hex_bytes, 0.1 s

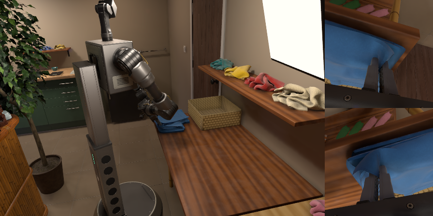R -66 760 1455, 49 86 16, -17 -9 98, 4. L -101 760 1649, 52 85 2, -18 9 98, 5. Base. Camera 822, -2 40 92, 100 6 0

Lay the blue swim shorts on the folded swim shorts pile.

808808801800800800F7980C7FC801800800800FFF800800800
